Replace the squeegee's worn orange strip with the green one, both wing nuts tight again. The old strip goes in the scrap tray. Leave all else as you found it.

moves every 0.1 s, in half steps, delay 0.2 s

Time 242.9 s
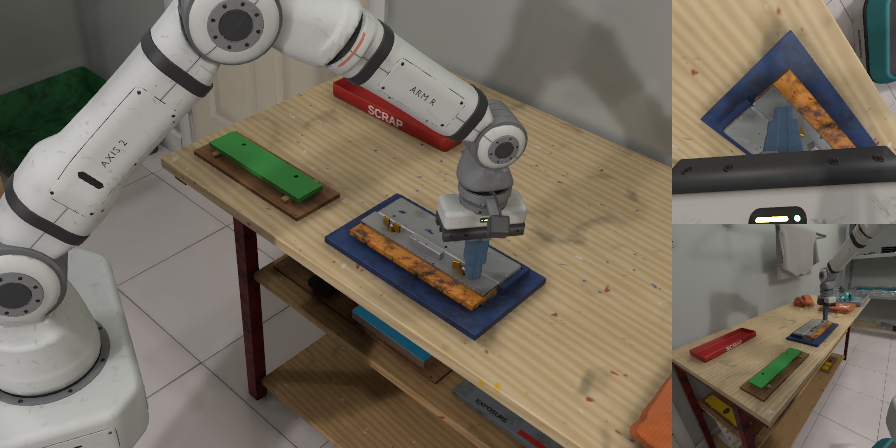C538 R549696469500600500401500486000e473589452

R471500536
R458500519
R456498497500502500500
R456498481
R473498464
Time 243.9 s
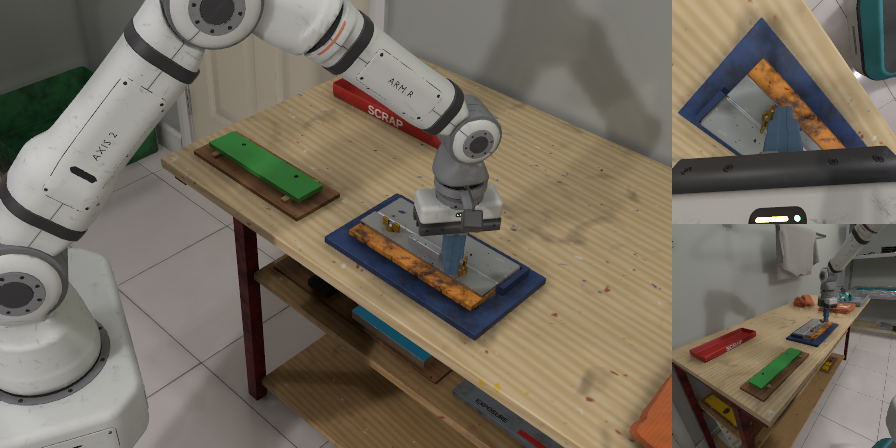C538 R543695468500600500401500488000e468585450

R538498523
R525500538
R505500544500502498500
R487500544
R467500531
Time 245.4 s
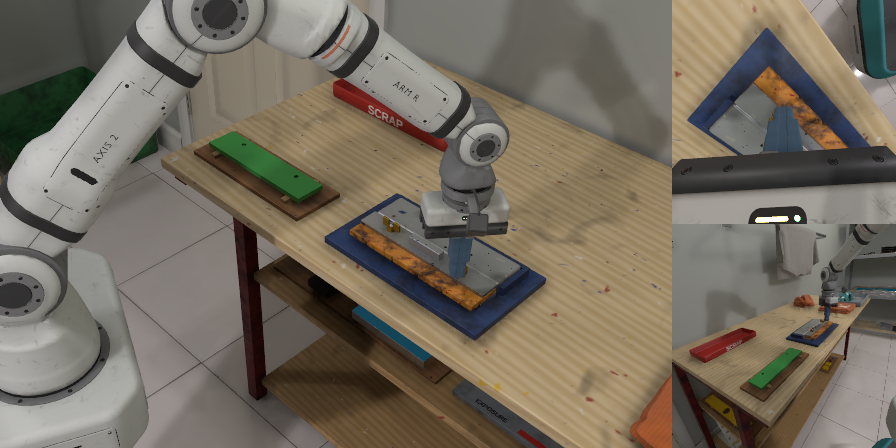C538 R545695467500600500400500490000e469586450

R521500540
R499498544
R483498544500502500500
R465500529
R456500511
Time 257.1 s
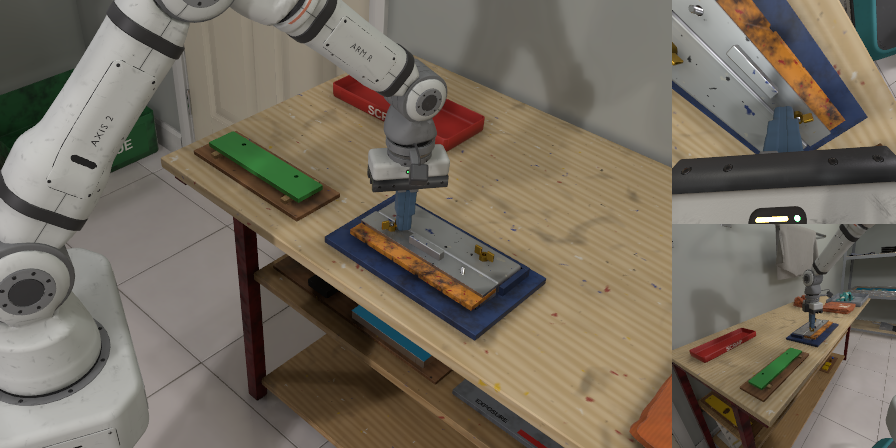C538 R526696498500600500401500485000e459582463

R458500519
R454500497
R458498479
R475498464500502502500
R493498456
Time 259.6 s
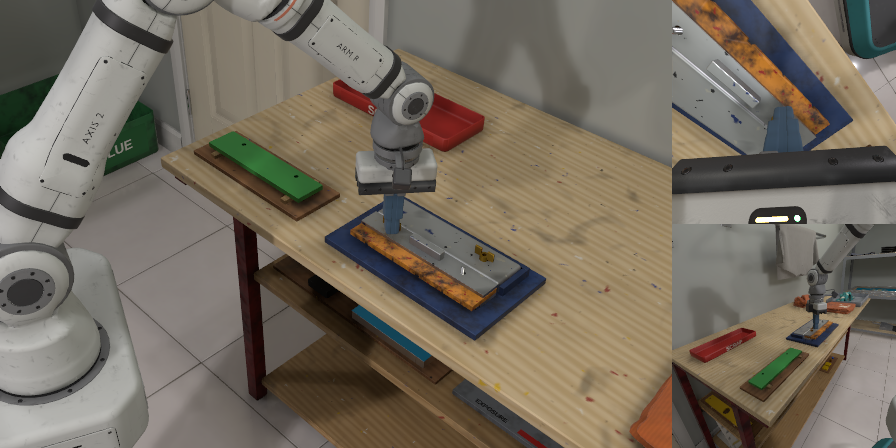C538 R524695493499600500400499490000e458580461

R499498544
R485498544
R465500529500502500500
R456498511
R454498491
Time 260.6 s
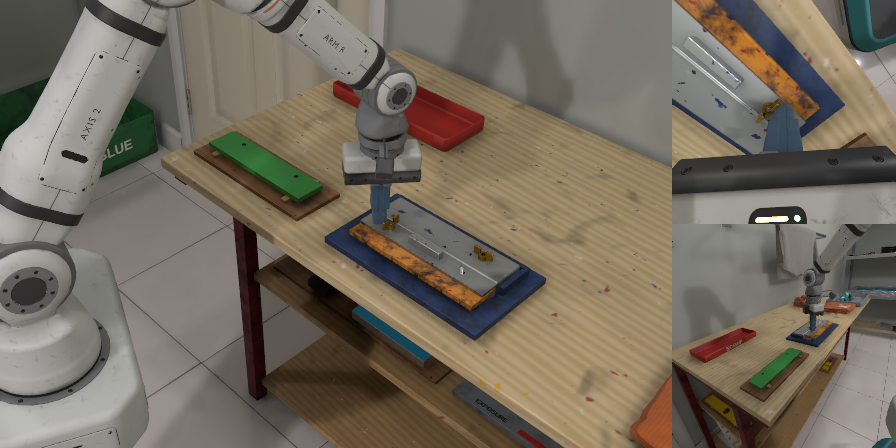C538 R516695496501600500400501492000e453577461

R544500493
R544500511500502500500
R534500529
R517500540
R495498544
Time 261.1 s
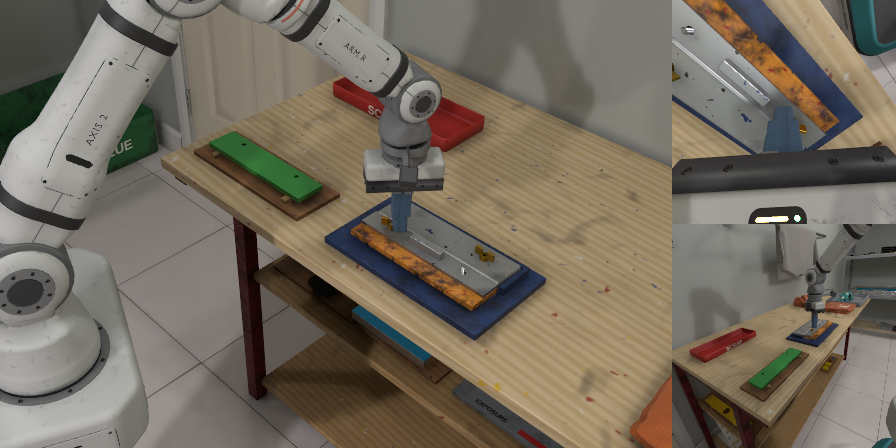C538 R525695495500600500400500493000e458581462

R483498542
R482488526500500500500
R490478508500500500528
R492480492
R488488480
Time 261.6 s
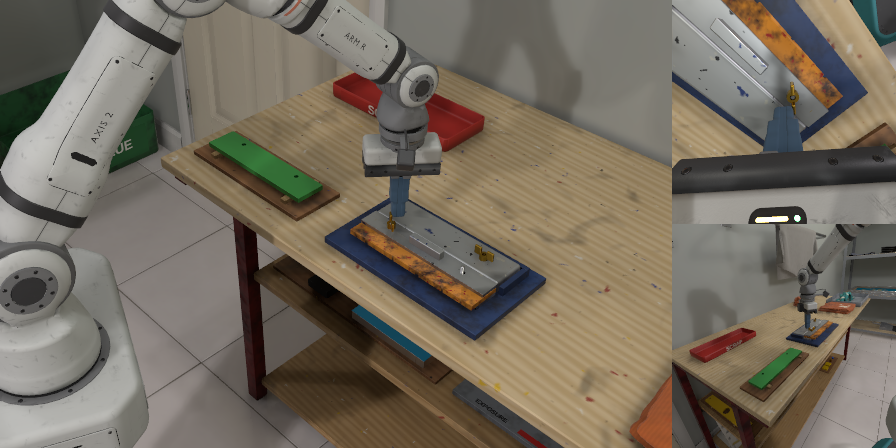C538 R523692502500600500400500493000e457581465

R488496476
R490498478
R492500486
hold
hold
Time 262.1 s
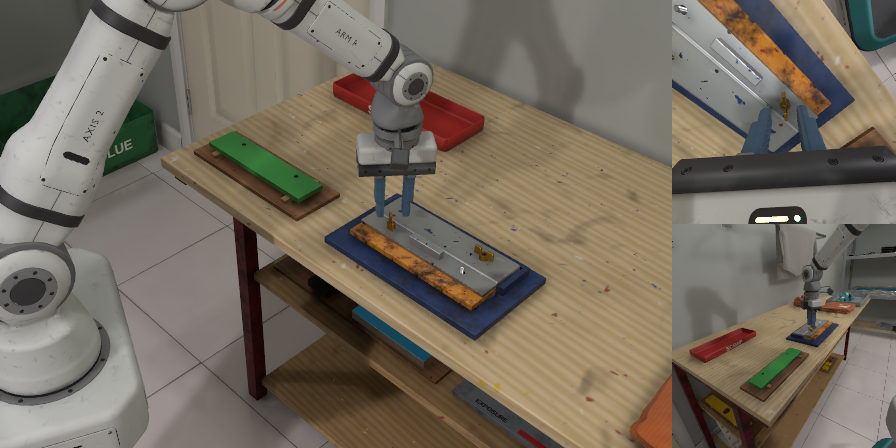C538 R521691497500600500400500493028e455578462

hold
R500510500
R500520500
R500528500
R500526500
R500516500
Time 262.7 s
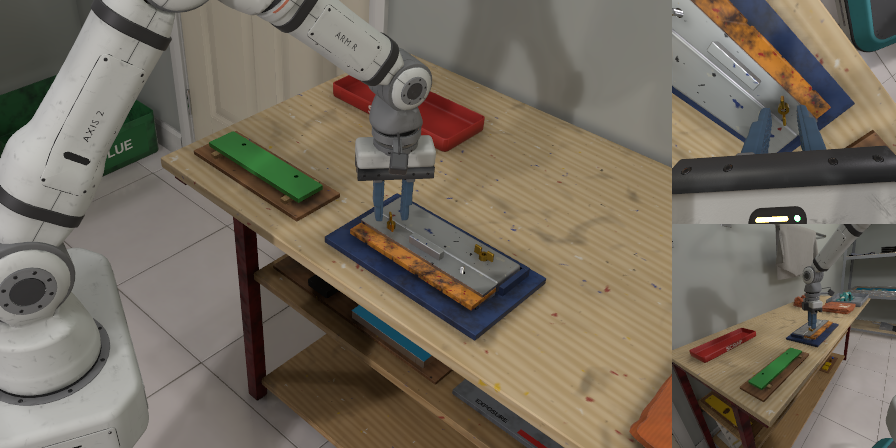C538 R521695497500600500400500493028e456579463

hold
hold
R500500500500500500472
hold
hold
hold
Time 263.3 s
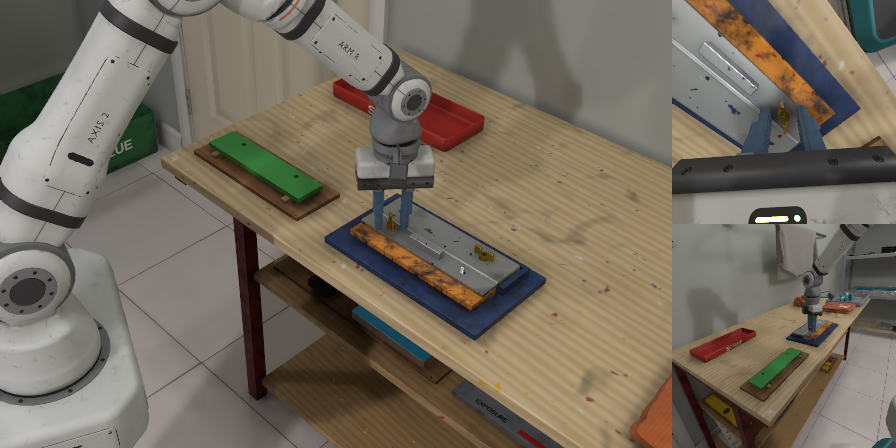C538 R521697497500600500400500493022e457580463

hold
hold
R500498498500492500500
R500498498500454500500
R500498500500412500500
R500498500500388500500
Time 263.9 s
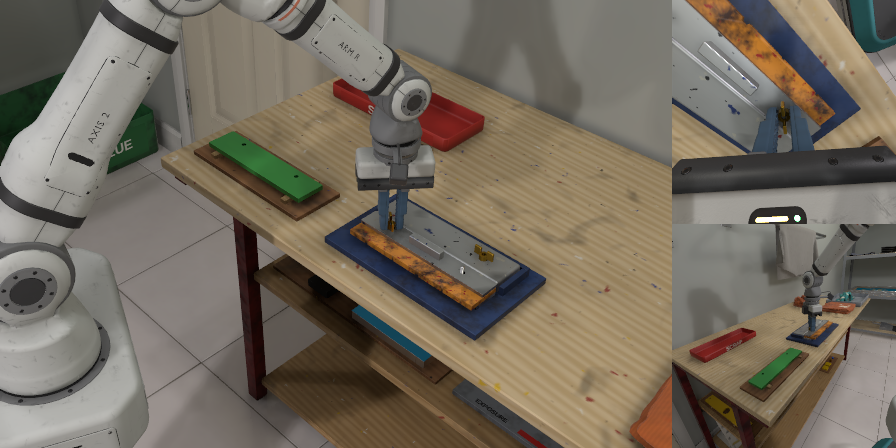C538 R521697497500600500402500482013e457580463

R500498500500382500500
R500498500500382500500
R500496500500390500500
R500494500500428500500
R500492500500470500500
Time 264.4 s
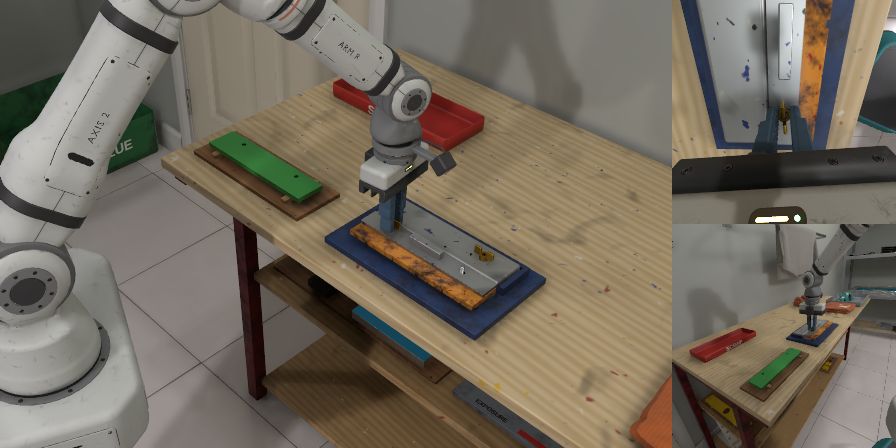C538 R521697497500600500462500408013e457580463

hold
hold
hold
R500490500
R502480502500506500500
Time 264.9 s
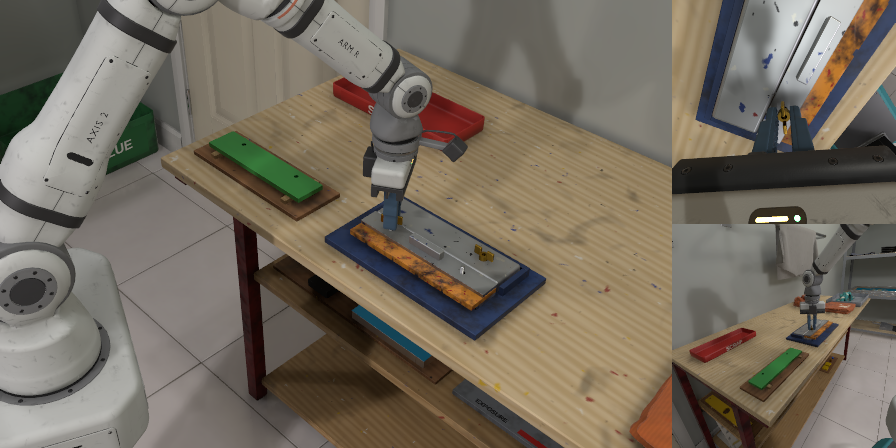C538 R521696497500600500474500403013e457580463

R514480514500526500500
R526490526500548500500
R535500537500562500500
R537504537500566500500
R528514526500550500500
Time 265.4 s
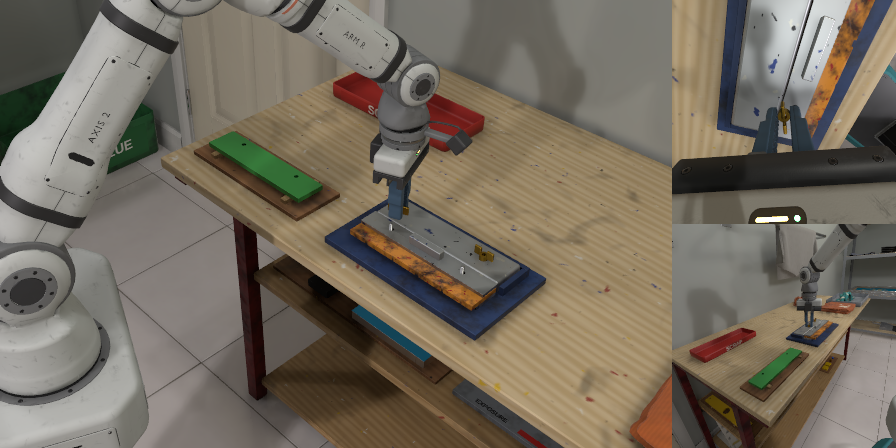C538 R526693502500600500448500415013e458582465

R516526516500530500500
R504528506
R502518502
R500510500
hold
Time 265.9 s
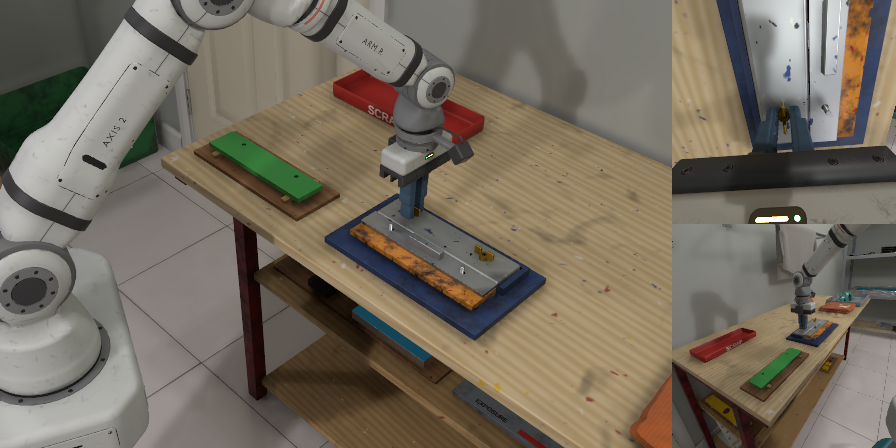C538 R530698506500600500428500430013e463587468

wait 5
R498502500
hold
hold
R500502500500500500511
hold
hold
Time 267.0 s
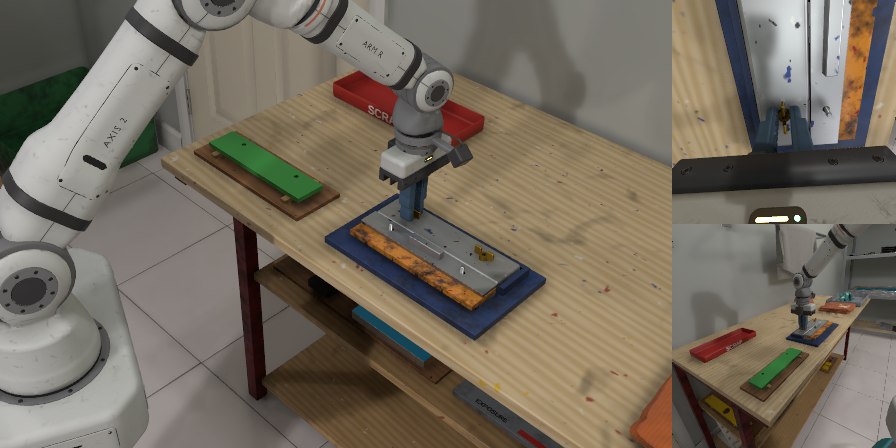C538 R530698506500600500429500430021e463587468

hold
R500494500
R500484500
R500470496500500500506
R500454488
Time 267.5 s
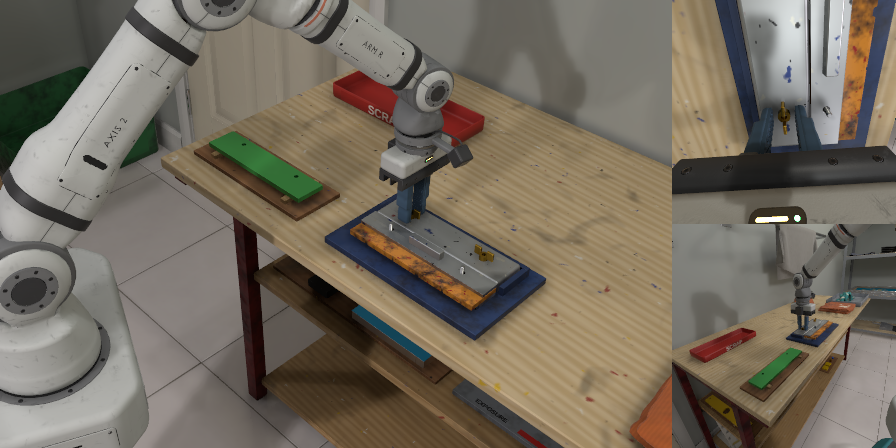C538 R530697506500600500429500430024e463586468

R507456466
R511470438
R515486420
R515492420
R511494436
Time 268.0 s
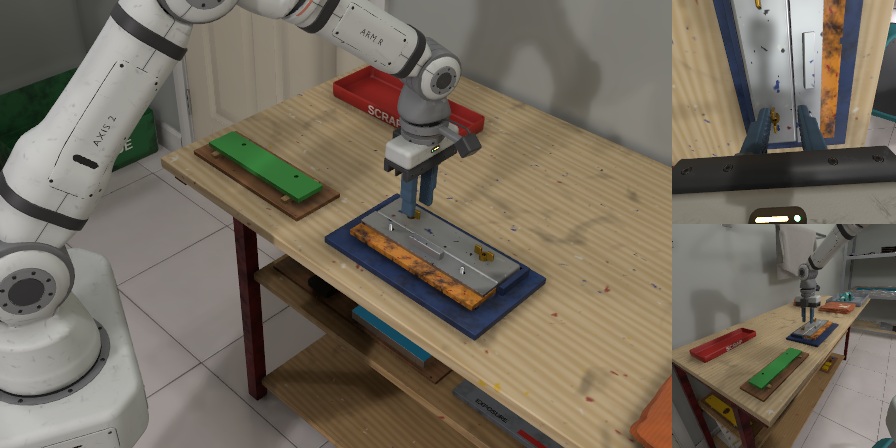C538 R532689493500600500429500430030e460582461

R507498456
R504500476
R502500490
hold
hold
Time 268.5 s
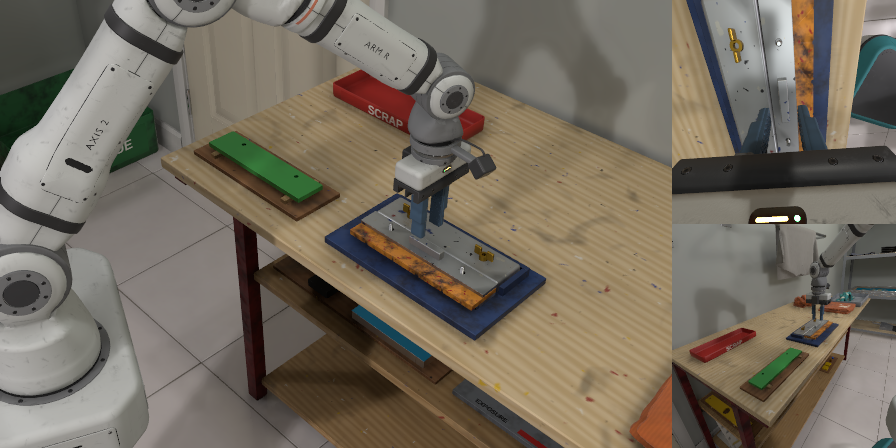C538 R533689485500600500429500430030e460580457

hold
R500510500
R500522500
R500532500
R500536500
R500532498
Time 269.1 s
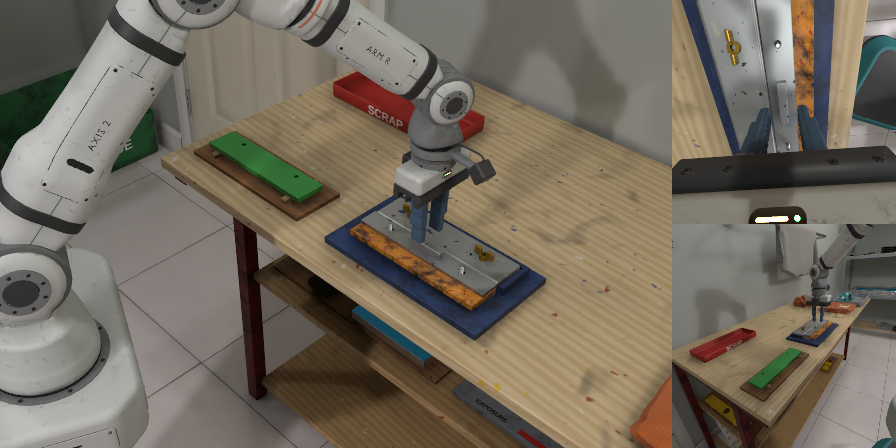C538 R533693485500600500429500430030e462581457

R500526498
R500514500
hold
hold
R500498500500500500470
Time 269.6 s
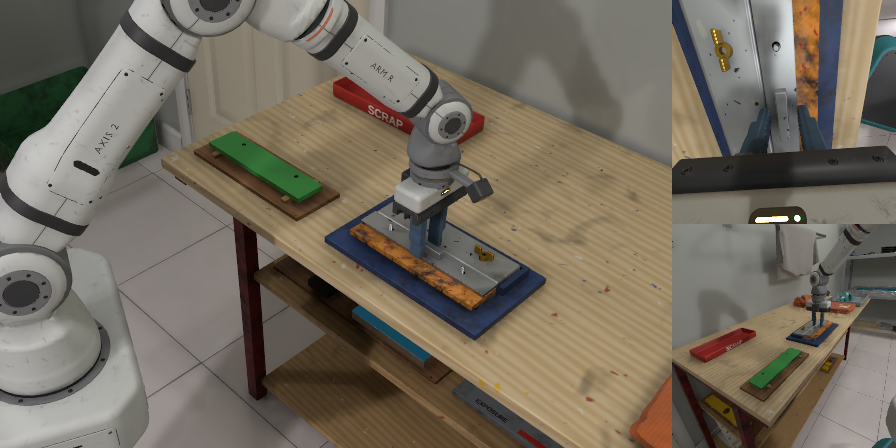C538 R533698485500600500429500430030e464583458

hold
hold
hold
hold
hold
hold
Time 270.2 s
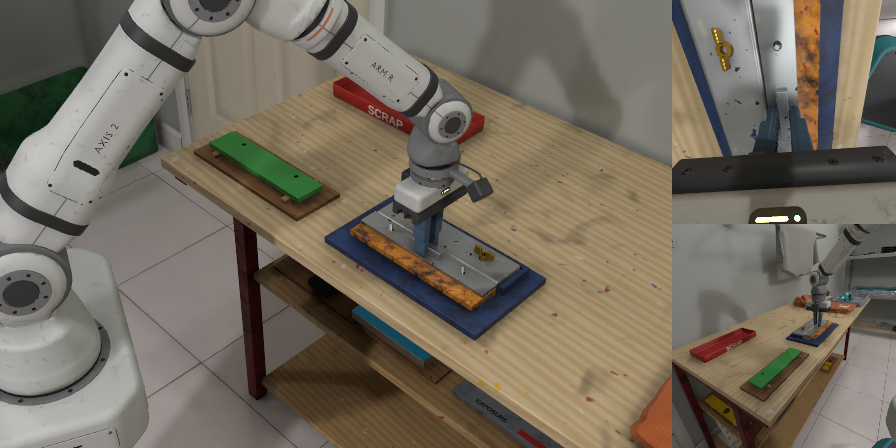C538 R533698485500600500429500430011e464583458

R500492500
R500482500
R500470500
R502466502
R514464512
R528464528
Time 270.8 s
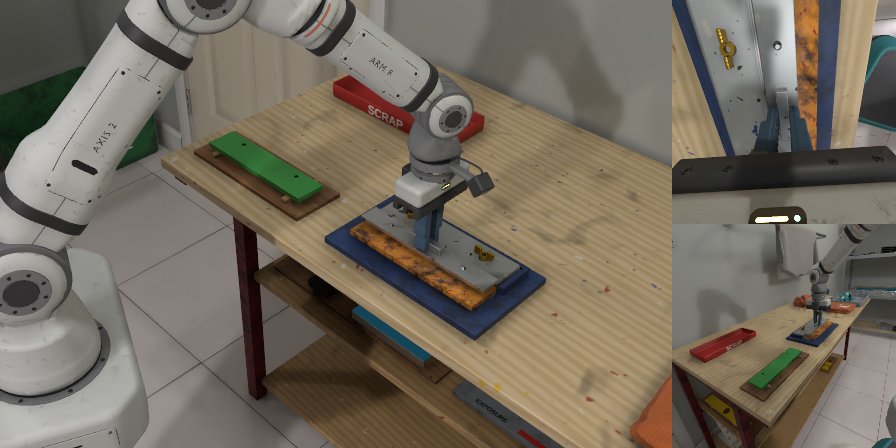C538 R533693485500600500429500430011e462582457

R551476551
R569490569
R579500579
R577504579
R563516565502500498500
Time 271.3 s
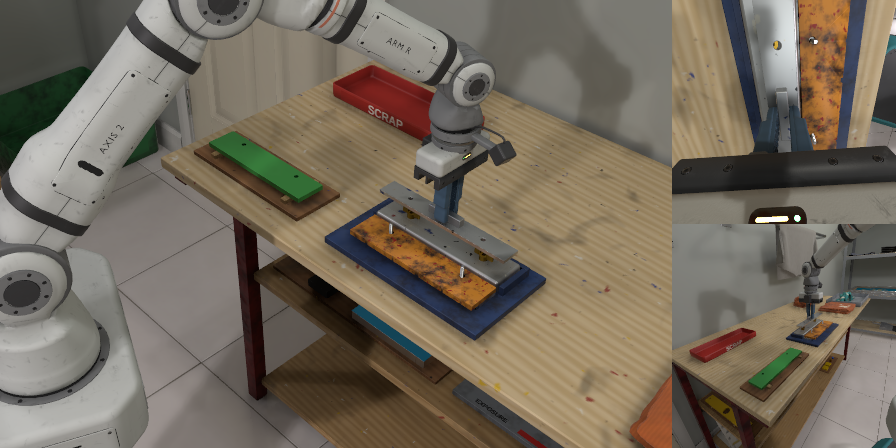C538 R545688496499600499429499430011e470591464

R549534549
R528550526
R512558512
R502556502
R500548500
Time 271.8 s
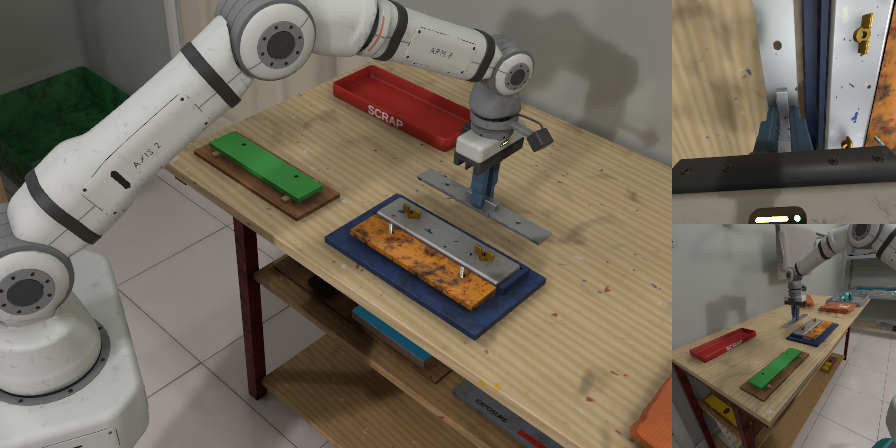C538 R558698509500600500428500430011e480605471

R498534500
R498520500
R498508500
R500504498
hold
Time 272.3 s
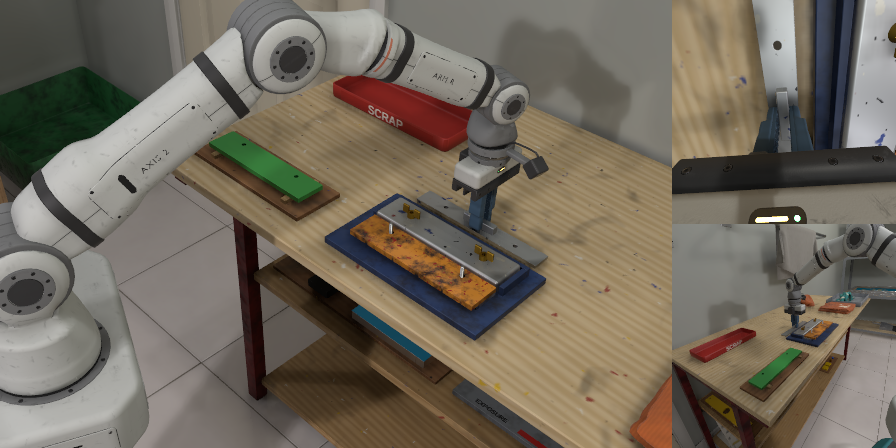C538 R558705509500600500428500430011e481608472

hold
R500502500500500500513
hold
hold
hold
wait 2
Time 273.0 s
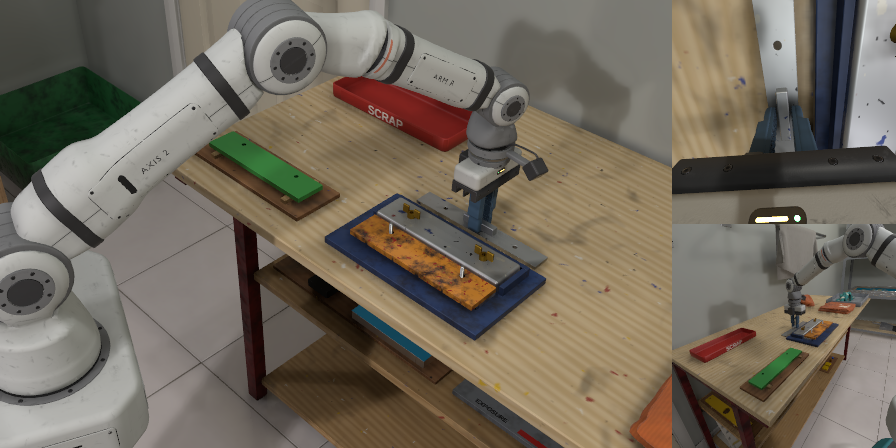C538 R558706509500600500428500430024e481609472

R500494500
R500482500
R500462500
R500442498
R498432496498500498500
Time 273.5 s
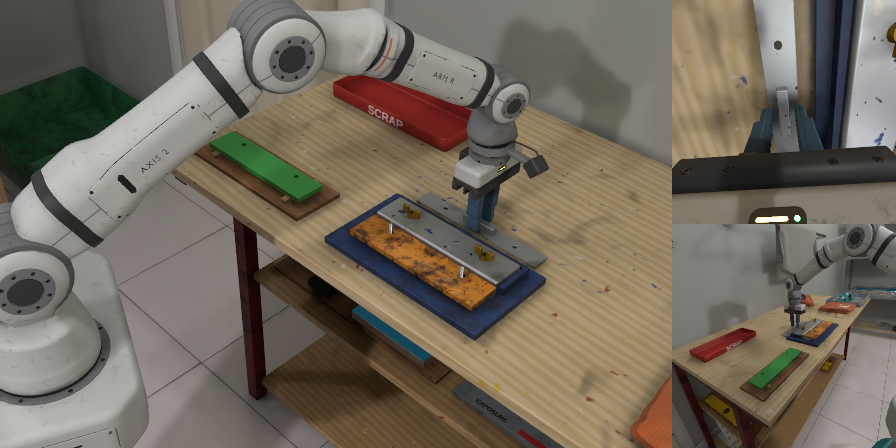C538 R558701509500600500428500430024e481607472

R494432494496502494500
R488448486494504486500
R480470474490504476500
R473488466489504470500
R467496461491502466500
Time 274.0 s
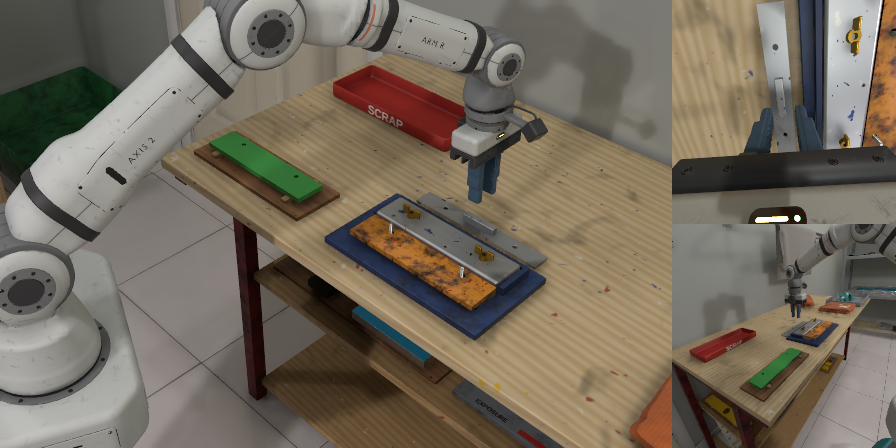C538 R555689505512599495427505432024e473596470

R465498459497498464500
R461498457501494462500
R457498457507492464500
R451498455515490468500
R447500453522490474500
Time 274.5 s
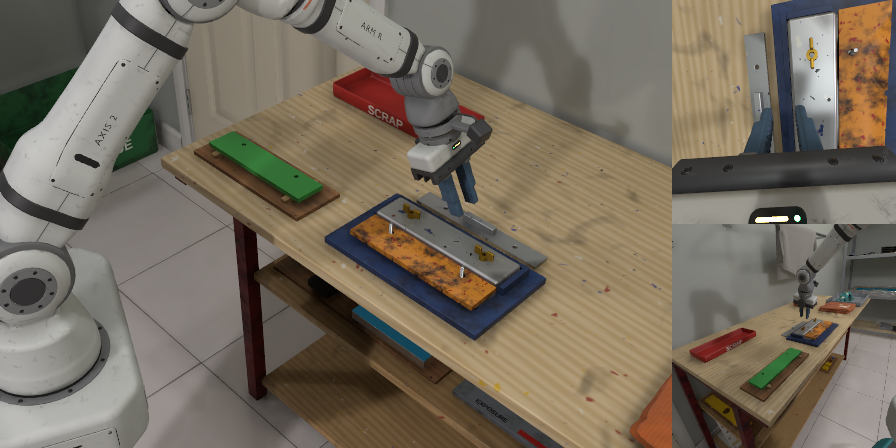C538 R545688495543590496435528430024e457580463

R443500453528490480500
R447500461528490488500
R458500471524492494500
R470502479518496498500
R472506482516496502500
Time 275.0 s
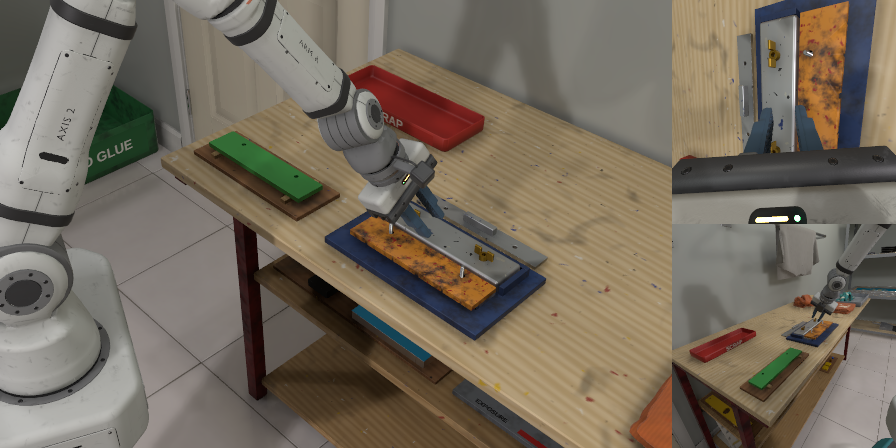C538 R533688486553583517445550433024e445570452

R468506479520496504500
R464512475526496508500
R464522477526496512500
R474538486520498514500
R486546496512498514500
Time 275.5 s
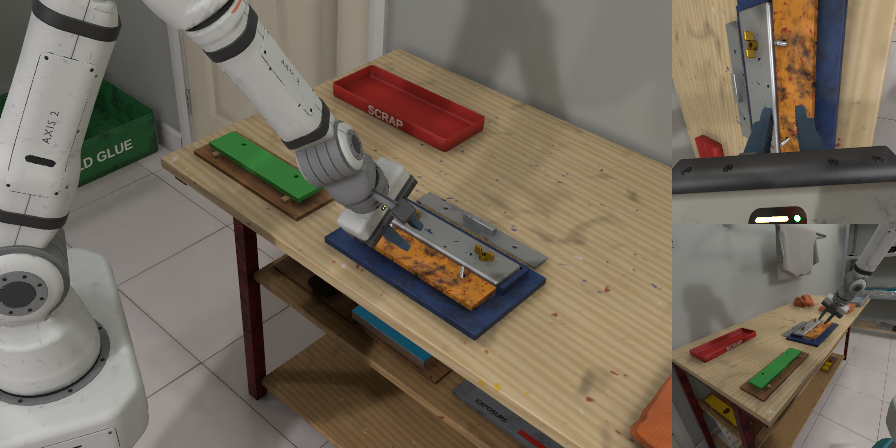C538 R524691480548580536444559443024e443569445

R496546500504498510500
R500532502500500506500
R500516502500500504500
hold
hold
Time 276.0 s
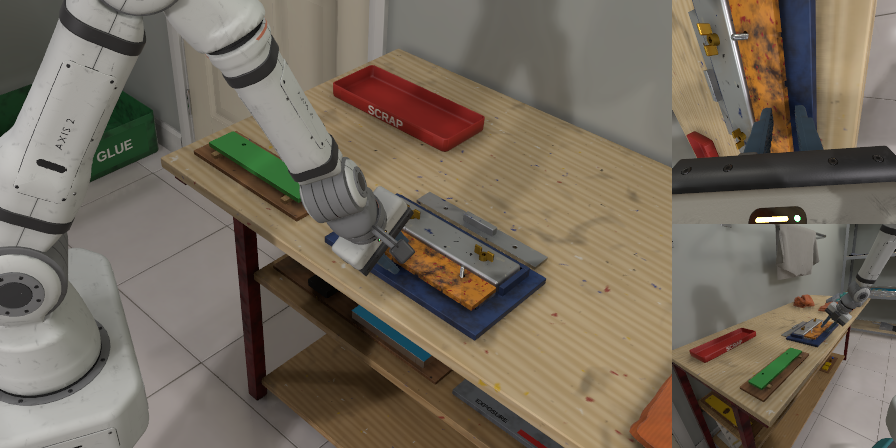C538 R523700480542582539440557444024e451572446

hold
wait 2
R500502500
R500504500
R500508500
R500508500
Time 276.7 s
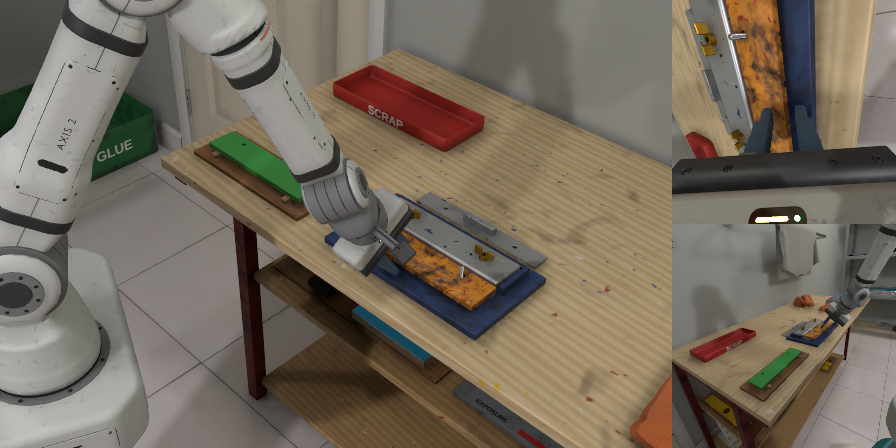C538 R523700480542582539440557444024e451573446

R500510500
R500508500
R500500500
hold
hold
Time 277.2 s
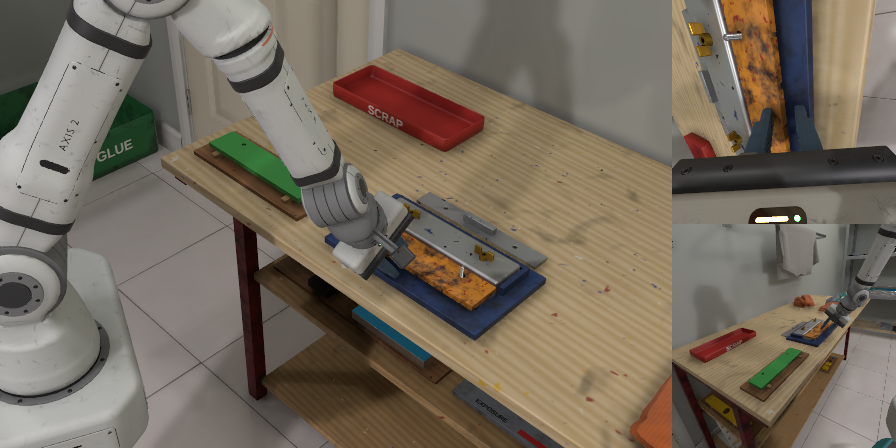C538 R523701480542582539440557444024e452573446

hold
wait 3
R502498500
R504498502
R506498506500500498500
R506500508
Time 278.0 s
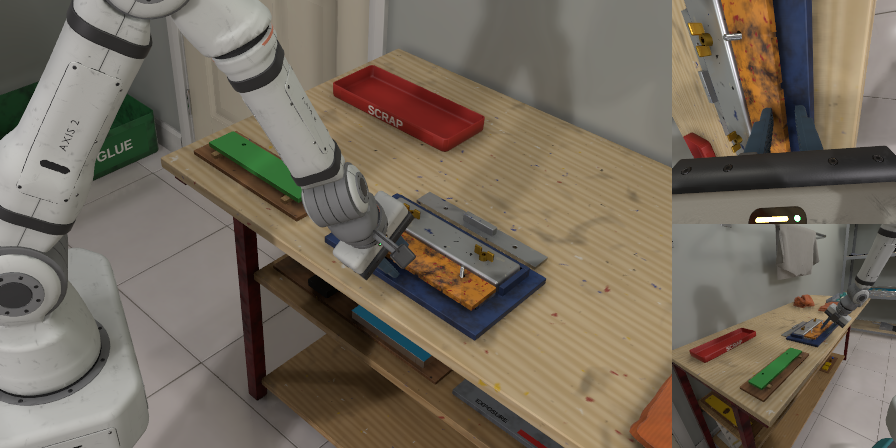C538 R524701480542582539440557444024e452573446

R508500508
R508500508
R506498506506500494500
R502496504514500486500
R502494502520500478500
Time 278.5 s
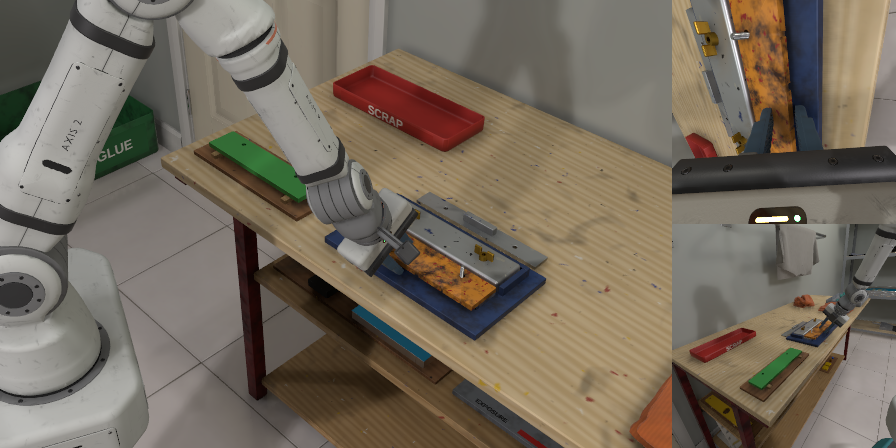C538 R525701482543581540441559445024e453574447

R502492500524500474500
R502492500524500472500
R504494500526500472500
R502496502526500472500
R502496502526500474500
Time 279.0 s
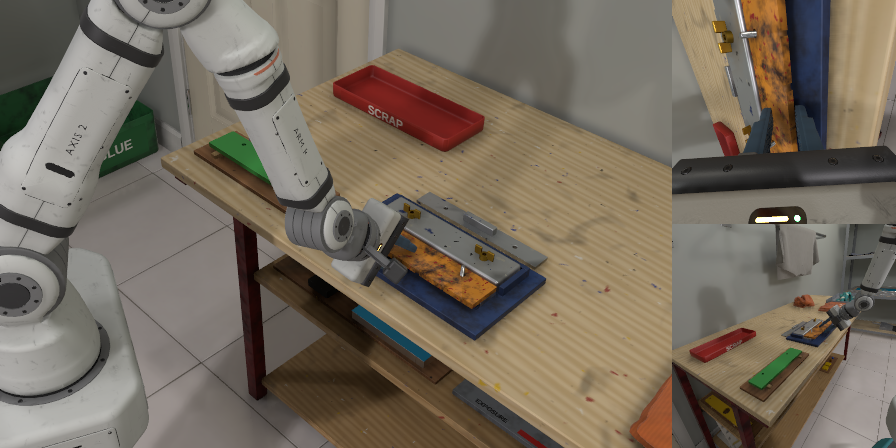C538 R526699482558560554456580459024e459577445

R500498502526500474500
R502498502526500472500
R502500502524500472500
R502498502522500474500
R500498502520500478500
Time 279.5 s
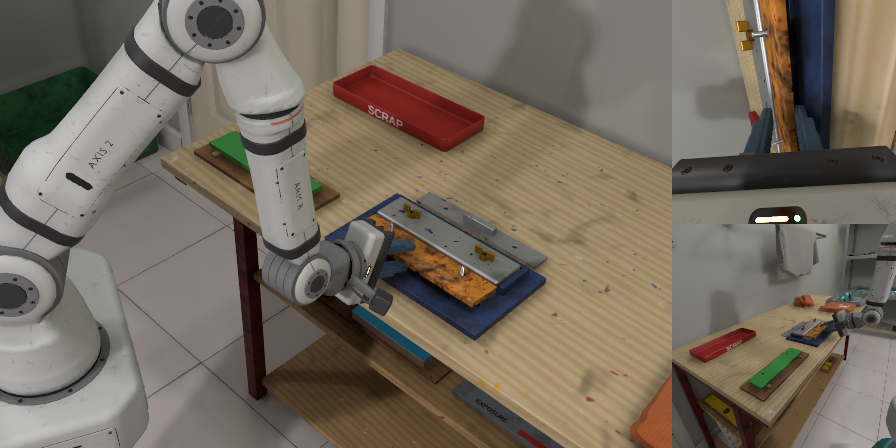C538 R526699482570532564477595478024e473588444

R500496500518500482500
R500498500512500488500
R500498500506500494500
hold
R500498500502500500476
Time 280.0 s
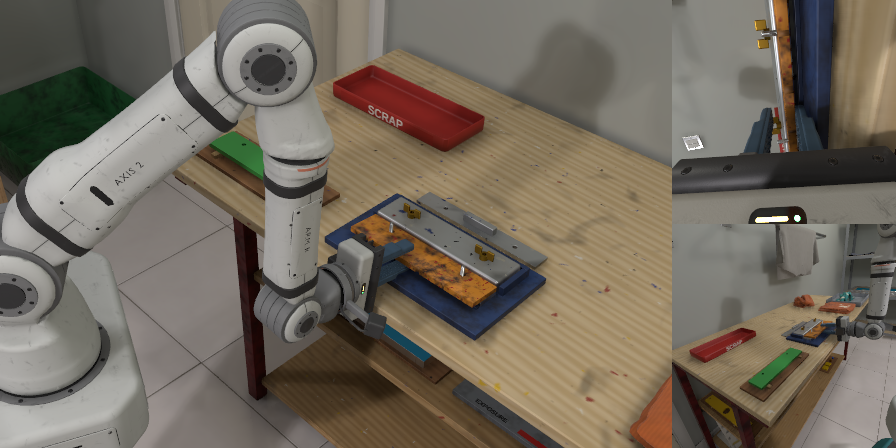C538 R526698483573515567489599490024e482597444

hold
R500500500500500500500
hold
hold
hold
